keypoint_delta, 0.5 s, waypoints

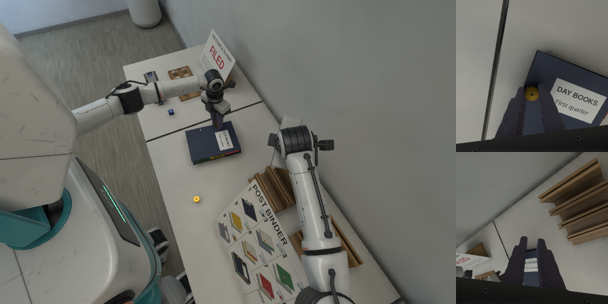R 155 605 393, 9 84 53, -22 54 -81, 18. L -58 835 650, 0 100 0, 72 0 -70, 22. Base. Camera 887, -1 86 51, 100 1 0

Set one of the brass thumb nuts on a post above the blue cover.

R499501500502499500502499500 L500502500504500487496500512 B500500500
